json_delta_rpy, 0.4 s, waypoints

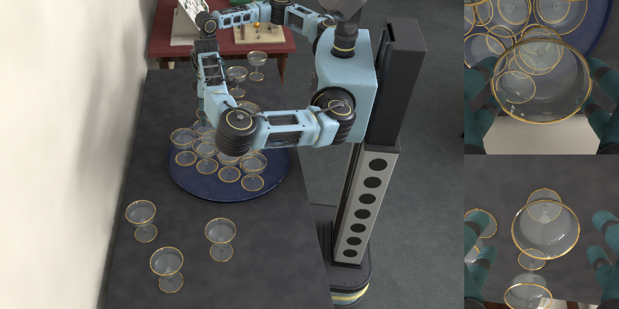R 515 -282 155, -1 0 -100, 91 42 0, 90, tips 19 -53 131, 19 53 131, -19 53 131, -19 -53 132. L 437 88 255, 0 0 -100, -16 99 0, 71, tips 18 44 131, 19 -43 132, -19 -43 131, -19 43 132. Base. Camera 197 1126 1080, 12 -72 -69, -99 -15 -1

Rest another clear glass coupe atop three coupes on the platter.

{"right": {"position": {"x": 11.9, "y": -18.8, "z": -11.3}, "rotation": {"roll": -0.3, "pitch": -0.6, "yaw": 1.2}, "thumb": {"thumb_x": 0.0, "thumb_y": -0.7, "thumb_z": -0.1}, "index": {"index_x": 0.0, "index_y": 0.1, "index_z": -0.1}, "middle": {"middle_x": 0.0, "middle_y": 0.6, "middle_z": -0.2}, "ring": {"ring_x": 0.0, "ring_y": -0.8, "ring_z": -0.2}}, "left": {"position": {"x": -4.2, "y": -17.3, "z": -2.2}, "rotation": {"roll": -0.4, "pitch": 0.0, "yaw": 3.4}, "grip": 0.51, "thumb": {"thumb_x": -0.2, "thumb_y": -9.4, "thumb_z": -0.1}, "index": {"index_x": 0.0, "index_y": 13.7, "index_z": -0.2}, "middle": {"middle_x": 0.0, "middle_y": 14.3, "middle_z": -1.0}, "ring": {"ring_x": 0.0, "ring_y": -13.6, "ring_z": 0.0}}, "base": {"forward": 0.0, "left": -0.1, "turn_left": 0.0}}
